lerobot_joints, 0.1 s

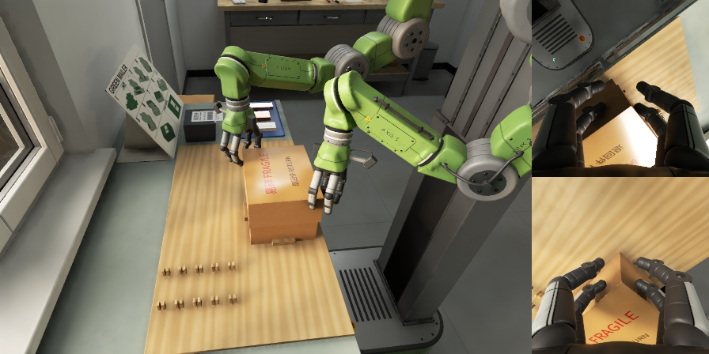R joints -13 -4 59 49 132 133 -82, 509 -93 913, -4 2 -100, -70 -71 2, 44, tips 19 -30 147, 18 30 147, -18 30 146, -18 -30 146. L joints -31 -35 43 107 96 156 11, 327 127 922, 11 25 -96, 56 78 26, 44, tips 18 30 146, 18 -30 147, -18 -30 147, -18 30 146. Torso joints 781. Base. Camera 538 656 1454, -10 -76 -64, -99 12 1
{"right_j1.pos": -12.9, "right_j2.pos": -4.3, "right_j3.pos": 58.6, "right_j4.pos": 48.9, "right_j5.pos": 132.3, "right_j6.pos": 133.5, "right_j7.pos": -81.6, "right_grip.pos": 35, "right_thumb_x.pos": 18.8, "right_thumb_y.pos": -29.5, "right_thumb_z.pos": 146.9, "right_index_x.pos": 18.4, "right_index_y.pos": 30.2, "right_index_z.pos": 146.8, "right_middle_x.pos": -18.4, "right_middle_y.pos": 30.1, "right_middle_z.pos": 146.4, "right_ring_x.pos": -18.4, "right_ring_y.pos": -30.1, "right_ring_z.pos": 146.2, "left_j1.pos": -31.2, "left_j2.pos": -34.9, "left_j3.pos": 43.2, "left_j4.pos": 106.7, "left_j5.pos": 95.7, "left_j6.pos": 156.1, "left_j7.pos": 11.5, "left_grip.pos": 35, "left_thumb_x.pos": 18.4, "left_thumb_y.pos": 29.9, "left_thumb_z.pos": 146.4, "left_index_x.pos": 18.4, "left_index_y.pos": -29.8, "left_index_z.pos": 146.8, "left_middle_x.pos": -18.4, "left_middle_y.pos": -29.7, "left_middle_z.pos": 146.6, "left_ring_x.pos": -18.4, "left_ring_y.pos": 29.5, "left_ring_z.pos": 146.5, "t1.pos": 780.6, "forward.pos": 0.0, "left.pos": 0.0, "turn_left.pos": 0.0}

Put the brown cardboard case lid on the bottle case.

{"right_j1.pos": -13.7, "right_j2.pos": -6.3, "right_j3.pos": 60.8, "right_j4.pos": 47.8, "right_j5.pos": 133.3, "right_j6.pos": 130.3, "right_j7.pos": -78.5, "right_grip.pos": 35, "right_thumb_x.pos": 18.8, "right_thumb_y.pos": -29.6, "right_thumb_z.pos": 146.9, "right_index_x.pos": 18.4, "right_index_y.pos": 29.8, "right_index_z.pos": 146.8, "right_middle_x.pos": -18.4, "right_middle_y.pos": 23.4, "right_middle_z.pos": 144.8, "right_ring_x.pos": -18.4, "right_ring_y.pos": -27.2, "right_ring_z.pos": 145.7, "left_j1.pos": -31.1, "left_j2.pos": -35.2, "left_j3.pos": 41.1, "left_j4.pos": 107.8, "left_j5.pos": 102.1, "left_j6.pos": 149.2, "left_j7.pos": 18.2, "left_grip.pos": 35, "left_thumb_x.pos": 18.4, "left_thumb_y.pos": 30.0, "left_thumb_z.pos": 146.3, "left_index_x.pos": 18.4, "left_index_y.pos": -30.3, "left_index_z.pos": 146.8, "left_middle_x.pos": -18.4, "left_middle_y.pos": -27.2, "left_middle_z.pos": 146.2, "left_ring_x.pos": -18.4, "left_ring_y.pos": 24.3, "left_ring_z.pos": 144.8, "t1.pos": 777.2, "forward.pos": 0.0, "left.pos": 0.1, "turn_left.pos": 0.0}
